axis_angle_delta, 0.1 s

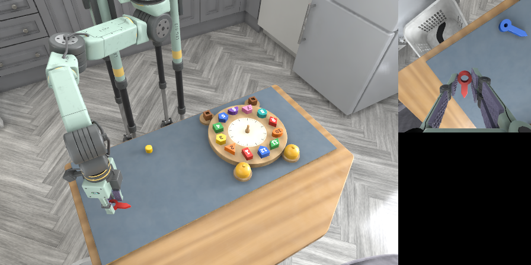R 755 -352 111, 1 -1 -100, -86 51 -1, 28. Base. Camera 1205 -324 838, -58 31 -75, 47 88 0

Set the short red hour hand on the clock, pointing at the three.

position: -0.9 5.5 0.2; rotation: 0.01 0.02 1.00 22.5; gripper: 1.9
